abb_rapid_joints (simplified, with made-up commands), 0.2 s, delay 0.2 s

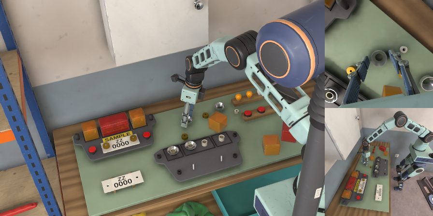R joints -16 61 -6 71 17 41 128, 663 169 41, 11 13 -98, 80 -60 1, 58. Torso joints 427. Base. Camera -565 561 1187, 74 -18 -64, -30 -95 -8
MoveAbsJ [-15.8,61.4,-5.9,70.6,17.0,41.1,128.2], v10, fine, tool0;
g_MoveTo 58.5;
Set_torso [427.4];
Set_base [0.0,0.0,0.0];

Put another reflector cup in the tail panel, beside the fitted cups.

g_MoveTo 40.4;
Set_base [-0.1,-0.2,0.0];
